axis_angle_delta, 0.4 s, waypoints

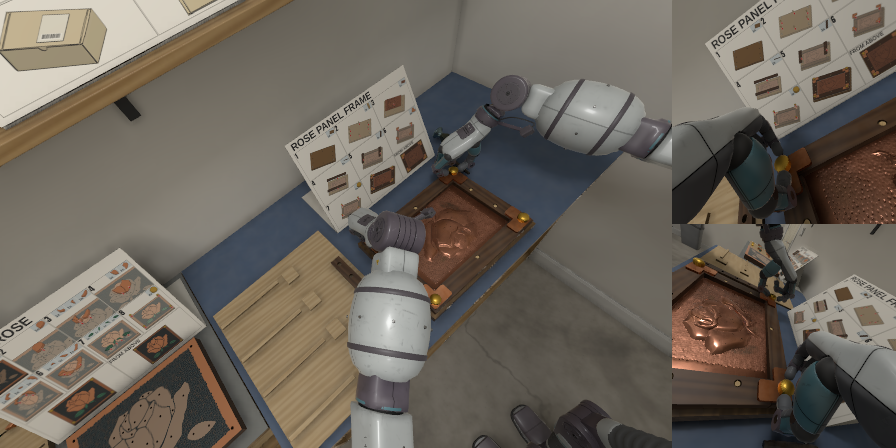R 755 -189 846, 2 5 -100, 31 95 5, 14, tips 24 34 133, 26 82 135, 9 54 92. L 711 140 847, 4 -1 -100, -98 -17 -4, 15, tips 24 -34 133, 26 -83 135, 9 -55 92. Base. Camera 341 328 1607, 52 -16 -84, -52 -84 -16

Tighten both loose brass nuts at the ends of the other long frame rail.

right position: 0.0 0.3 0.1; rotation: 0.00 0.00 1.00 35.1; gripper: 0.8; thumb: 0.0 0.5 0.0; index: 0.0 -0.5 0.0; middle: 0.0 0.0 0.0
left position: -0.2 -0.1 0.1; rotation: 0.03 0.00 1.00 35.7; gripper: 0.9; thumb: 0.0 -0.5 0.0; index: 0.0 0.5 0.0; middle: 0.0 0.0 0.0
base: 0.0 0.0 0.0
